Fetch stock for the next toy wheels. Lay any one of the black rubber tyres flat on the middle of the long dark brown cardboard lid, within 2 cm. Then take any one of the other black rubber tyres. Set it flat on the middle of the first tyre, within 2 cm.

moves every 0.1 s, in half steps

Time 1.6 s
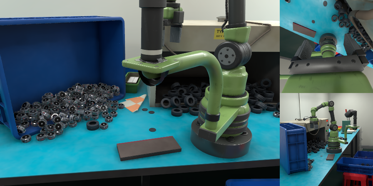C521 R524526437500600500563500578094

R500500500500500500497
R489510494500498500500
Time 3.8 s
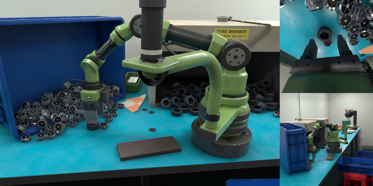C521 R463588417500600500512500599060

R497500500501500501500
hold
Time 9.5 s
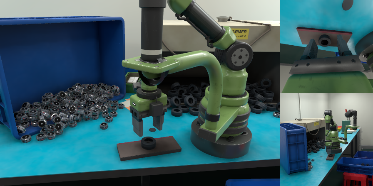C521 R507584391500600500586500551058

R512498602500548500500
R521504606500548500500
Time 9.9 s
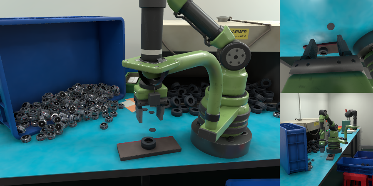C521 R510583410500600500597500524058

R544506595500550500500
R550504590500550500500
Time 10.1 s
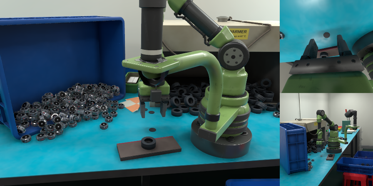C521 R513583418500600500600500510058

R557504586500550500500
R563506581500550500500
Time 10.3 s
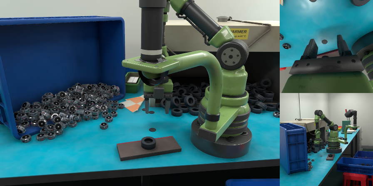C521 R516584423500600500600500499058

R572508575500548500500
R575510570500542500500
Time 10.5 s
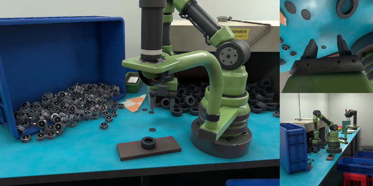C521 R523584432500600500598500482058

R568512557501530499500
R558514542501518499500
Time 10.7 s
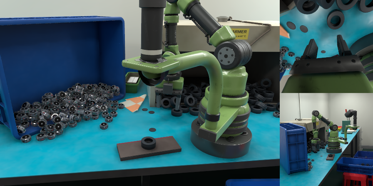C521 R528585436499600500596500473058

R537512523
hold
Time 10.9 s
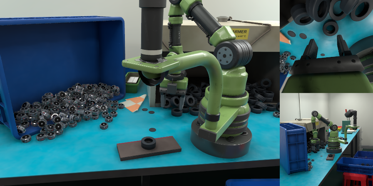C521 R533586440500600500595500468058

hold
hold
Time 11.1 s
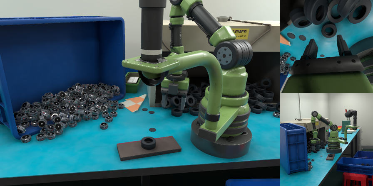C521 R534587440500600500595500468058

hold
R512512508
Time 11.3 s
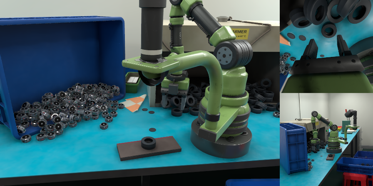C521 R534587440500600500595500468058

R522524512
R525534515
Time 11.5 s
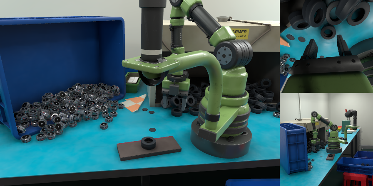C521 R535588441500600500595500468058

R518538511
R511536506
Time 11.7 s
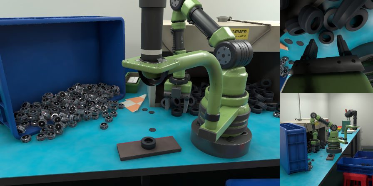C521 R537590442500600500595500468058

R504532502
R503522500
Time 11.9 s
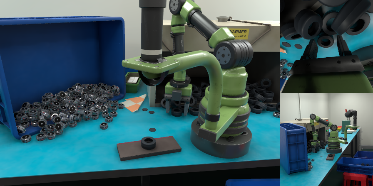C521 R538594442500600500595500468058

R500512500
hold
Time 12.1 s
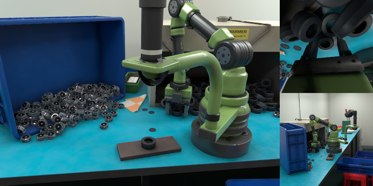C521 R538596442500600500595500468058

R500500500500500500475
hold
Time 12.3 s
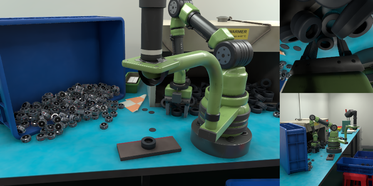C521 R538596442500600500595500468052

hold
hold
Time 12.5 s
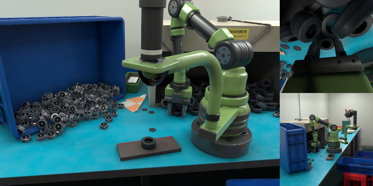C521 R538596442500600500595500468042

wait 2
R499476501
R494450497500498500500
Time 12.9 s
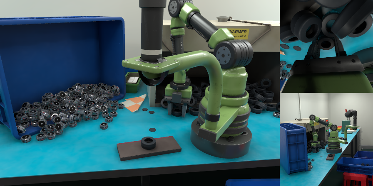C521 R538596442500600500595500468042

R475434482500490500500
R452436460500478500500
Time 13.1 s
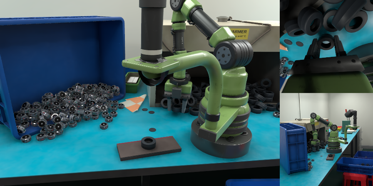C521 R537589441500600500595500470042

R429452435500466500500
R417468416499458501500
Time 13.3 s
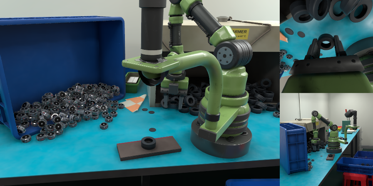C521 R531585437500600501597500478042

R415482401497454500500
R420486392497452500500
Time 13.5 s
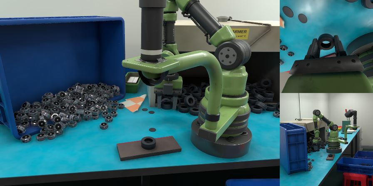C521 R524583429500600500600500490042

R430488382500450500500
R442488377500450500500
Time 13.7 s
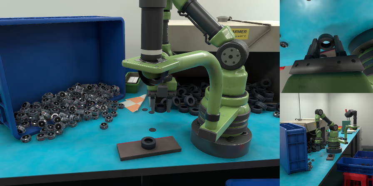C521 R518582420500600500600500504042

R453490372500450500500
R461490368500452500500
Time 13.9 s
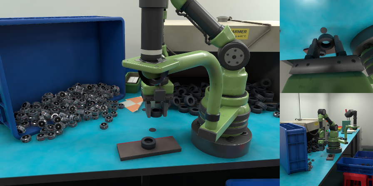C521 R514581410500600500598500518042

R469492368500454500500
R476498376500458500500
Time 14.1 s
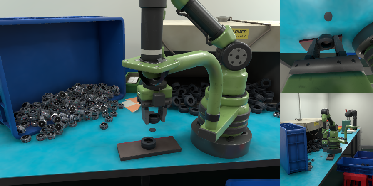C521 R512581402500600500596500528042

R480508399500470500500
R483518428500482500500
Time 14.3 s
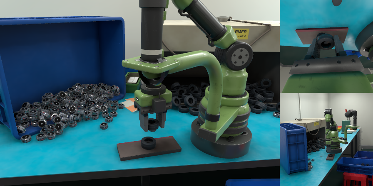C521 R510581390500600500591500541042

R489518458
R494512481500496500500
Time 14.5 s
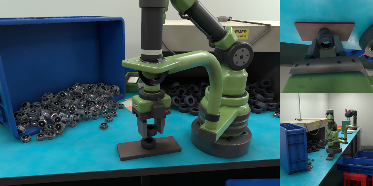C521 R509583385500600500590500544042

hold
hold
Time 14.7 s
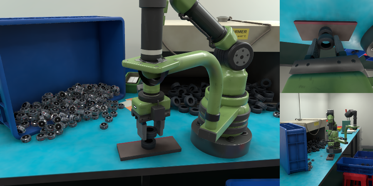C521 R509583385500600500590500544042

hold
R500510500
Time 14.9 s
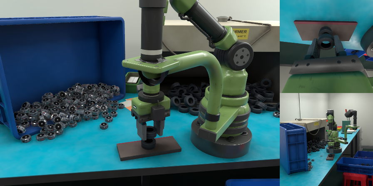C521 R509583385500600500590500544042

R500518500
R500524500
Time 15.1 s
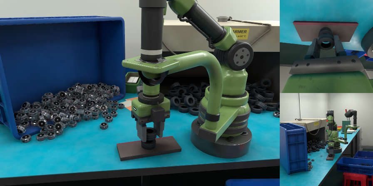C521 R509585385500600500590500544042

R500524500
R500518500
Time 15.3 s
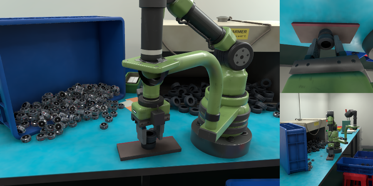C521 R509587385500600500590500544042

R500510500500500500528
R500504500
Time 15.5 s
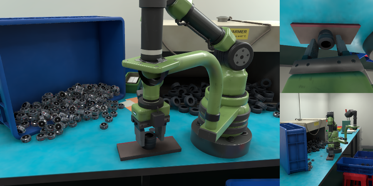C521 R509588385500600500590500544063

hold
hold
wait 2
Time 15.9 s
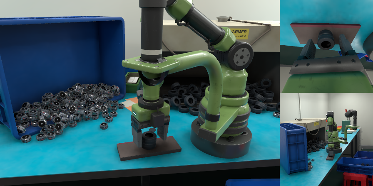C521 R509588385500600500590500544070

R500474500500500500516
R500446500500500500524
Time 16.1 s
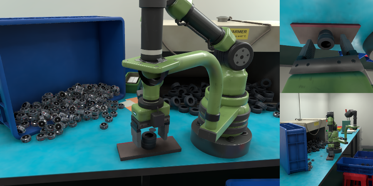C521 R509587385500600500590500544085

R500416500
R500402500
